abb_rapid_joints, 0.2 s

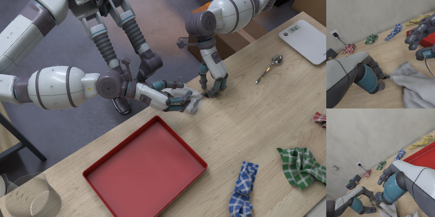R joints 99 72 -69 132 43 -21 117, 661 -93 966, 9 94 -32, 100 -10 0, 26, tips 21 35 153, 30 81 154, 6 81 155. L joints 109 40 -71 130 46 -98 92, 661 36 873, 4 -16 -99, -98 -18 -1, 12, tips 21 -42 154, 30 -73 154, 6 -74 155. Torso joints 278. Base. Camera 1069 -467 1790, -41 29 -87, 58 82 0
T_ROB_R: MoveAbsJ [98.7,71.9,-69.3,132.1,43.2,-20.6,117.0], vmax, fine, tool0;
T_ROB_R: g_MoveTo 25.5;
T_ROB_R: Set_thumb [21.2,35.2,153.2];
T_ROB_R: Set_index [30.1,80.8,154.5];
T_ROB_R: Set_middle [5.5,81.4,154.6];
T_ROB_L: MoveAbsJ [109.0,40.4,-70.6,129.5,46.1,-97.9,92.0], vmax, fine, tool0;
T_ROB_L: g_MoveTo 11.6;
T_ROB_L: Set_thumb [21.0,-41.6,153.5];
T_ROB_L: Set_index [30.2,-73.1,154.3];
T_ROB_L: Set_middle [5.6,-74.0,154.8];
Set_torso [277.8];
Set_base [0.0,0.0,0.0];

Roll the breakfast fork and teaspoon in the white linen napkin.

T_ROB_R: MoveAbsJ [98.8,71.8,-69.3,132.1,43.3,-20.6,116.9], vmax, fine, tool0;
T_ROB_R: g_MoveTo 25.9;
T_ROB_R: Set_thumb [21.0,34.8,152.8];
T_ROB_R: Set_index [30.1,81.0,154.5];
T_ROB_R: Set_middle [5.5,81.6,154.9];
T_ROB_L: MoveAbsJ [108.9,40.4,-70.7,129.4,46.2,-97.9,91.9], vmax, fine, tool0;
T_ROB_L: g_MoveTo 11.8;
T_ROB_L: Set_thumb [20.9,-41.7,153.5];
T_ROB_L: Set_index [29.7,-74.4,155.1];
T_ROB_L: Set_middle [5.5,-73.9,154.9];
Set_base [0.0,-0.1,0.0];
